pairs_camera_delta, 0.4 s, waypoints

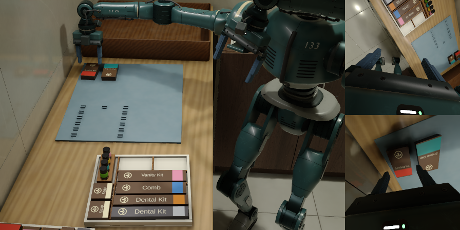R -338 -223 1711, -2 89 46, 99 7 -9, 72. L 166 -133 1144, -31 78 54, -66 -59 47, 110. Base. Camera 956, 0 -78 -62

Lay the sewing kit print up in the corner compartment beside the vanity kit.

R: position x=-2 y=+26 z=+21 rotation rx=-0.1 ry=+0.3 rz=+0.1 | L: position x=+0 y=+0 z=+0 | base forward=+0 left=+0 turn_left=+0.0
